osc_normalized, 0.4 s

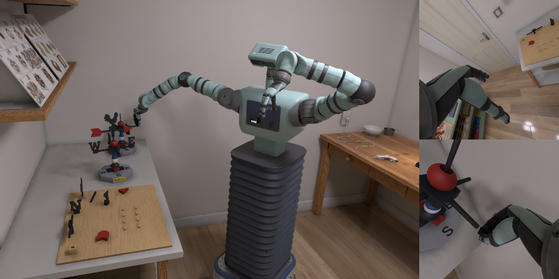R 169 -853 160, 0 0 -100, -21 -98 0, 11, tips 12 26 105, 17 49 105, 4 50 105. L 422 199 501, 0 0 -100, -100 0 0, 81, tips 13 10 103, 18 -89 104, 3 -90 105. Base. Camera 1470 737 807, -74 -57 -34, -62 78 4

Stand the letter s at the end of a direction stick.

[0.004, -0.005, -0.020, -0.027, -0.063, 0.061, 1.00, 0.000, 0.000, 0.000, 0.000, 0.000, 0.000, 0.000, 0.000, 0.000, 0.000, 0.004, 0.000, 0.000, 0.000, 0.000, -1.00, 0.000, 0.000, 0.000, 0.000, 0.000, 0.000, 0.000, 0.000, 0.000, 0.000, 0.000, 0.000]
